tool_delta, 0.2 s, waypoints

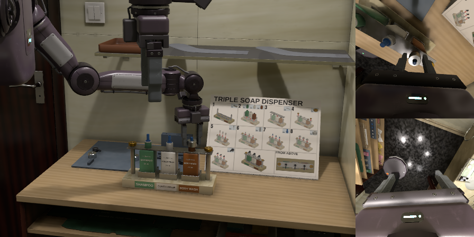R -45 184 838, 0 100 0, 16 0 -99, 110. L 51 552 1635, 0 100 0, 95 0 31, 41. Base. Camera 721, 0 28 96, 100 -1 0

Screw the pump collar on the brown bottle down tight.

R500500500 L500500500499500449500 B500500500
